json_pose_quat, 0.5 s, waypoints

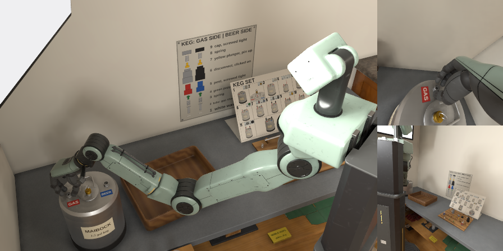R 730 381 1030, 5 4 -100, 90 43 6, 21, tips 20 36 148, 30 77 150, 8 77 150, -14 48 77. Base. Camera -234 819 2115, 51 -58 -64, -76 -64 -3
{"arm": {"position": [0.730, 0.381, 1.030], "rotation": [0.012, 0.532, 0.846, 0.030], "gripper": 0.021, "thumb": [0.020, 0.036, 0.148], "index": [0.030, 0.077, 0.150], "middle": [0.008, 0.077, 0.150], "ring": [-0.014, 0.048, 0.077]}, "base": [0.000, 0.000, 0.000]}

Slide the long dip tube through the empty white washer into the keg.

{"arm": {"position": [0.734, 0.367, 1.050], "rotation": [0.011, 0.536, 0.843, 0.033], "gripper": 0.017, "thumb": [0.020, 0.038, 0.148], "index": [0.030, 0.075, 0.150], "middle": [0.008, 0.074, 0.150], "ring": [-0.013, 0.048, 0.079]}}
